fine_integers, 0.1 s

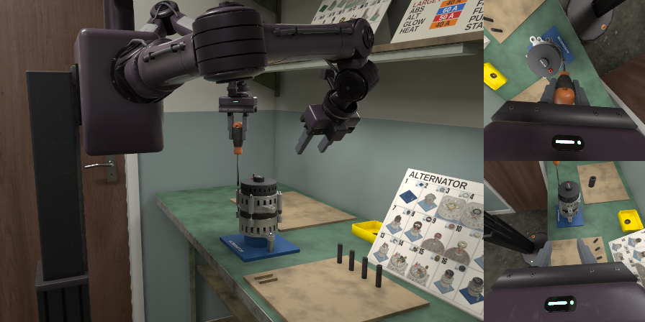R 426 -276 366, 1 71 -71, 100 -1 0, 50. L 414 113 354, 0 0 -100, -77 64 0, 31. Base. Camera -93 -1051 494, 40 90 -17, 91 -41 0
42633,-27611,36605,-17671,-17551,-7342,4979,41367,11266,35369,13407,-28390,-46,3145,0,0,0

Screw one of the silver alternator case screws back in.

42675,-27599,36567,-17674,-17549,-7332,4979,41500,11274,35299,19641,-24501,-15,2316,-15,-18,-2
